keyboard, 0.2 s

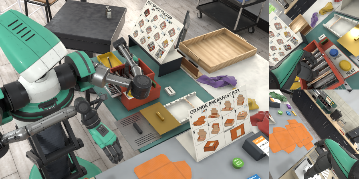R -61 944 669, 0 100 0, 82 0 -57, 96, tips 15 -12 123, 21 106 124, 4 106 125, -13 107 122, -28 104 102. L 20 1114 1365, -16 98 -9, -84 -18 -51, 21, tips 15 -29 125, 24 -65 125, 7 -65 126, -10 -40 66, -22 -39 59. Base. Camera 1320, 3 68 73, 100 -4 0

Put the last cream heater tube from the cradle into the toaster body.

L> d44 r2 s11 l1
